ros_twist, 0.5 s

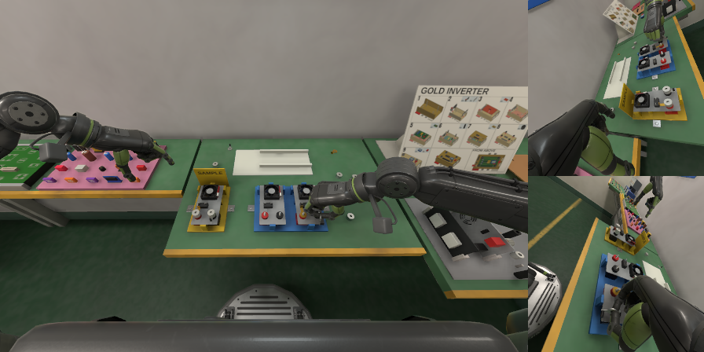R 336 -156 38, -2 1 -100, 34 94 0, 0, tips 18 35 106, 20 49 107, 7 44 68, -10 42 60, -21 41 54. L 419 303 147, 0 0 -100, -58 82 0, 59, tips 15 4 124, 15 -97 125, 7 -44 74, -10 -40 66, -21 -39 59. Base. Head 0 50. Camera 98 0 500, 64 0 -77, 0 -100 0

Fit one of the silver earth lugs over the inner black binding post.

right_twist: {linear: {x: 0.053, y: -0.063, z: 0.019}, angular: {x: -0.09, y: 0.17, z: 0.06}}
right_gripper: {position: 0.000}
right_thumb: {thumb_x: 0.000, thumb_y: 0.000, thumb_z: 0.000}
right_index: {index_x: 0.000, index_y: 0.000, index_z: 0.000}
right_middle: {middle_x: 0.000, middle_y: 0.000, middle_z: 0.000}
right_ring: {ring_x: 0.000, ring_y: 0.000, ring_z: 0.000}
right_little: {little_x: 0.000, little_y: 0.000, little_z: 0.000}
left_twist: {linear: {x: 0.000, y: 0.000, z: 0.000}, angular: {x: 0.00, y: 0.00, z: 0.00}}
left_gripper: {position: 0.059}
left_thumb: {thumb_x: 0.000, thumb_y: 0.000, thumb_z: 0.000}
left_index: {index_x: 0.000, index_y: 0.000, index_z: 0.000}
left_middle: {middle_x: 0.000, middle_y: 0.000, middle_z: 0.000}
left_ring: {ring_x: 0.000, ring_y: 0.000, ring_z: 0.000}
left_little: {little_x: 0.000, little_y: 0.000, little_z: 0.000}
cmd_vel: {linear: {x: 0.000, y: 0.000}, angular: {z: 0.000}}
head: {pan: 0.00, tilt: 0.00}
